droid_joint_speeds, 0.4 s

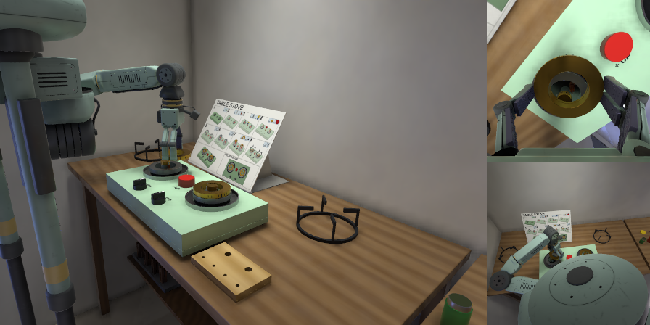R joints -69 99 70 133 70 97 -9, 554 5 141, 0 0 -100, -84 -54 0, 101. Torso joints 619. Base. Camera -114 -788 445, 76 58 -31, 61 -79 3

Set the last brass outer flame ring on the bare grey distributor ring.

[-0.31, -0.03, -0.01, 0.09, 0.00, -0.01, 0.22, 0.24, -0.002, 0.000, 0.000, 0.000]
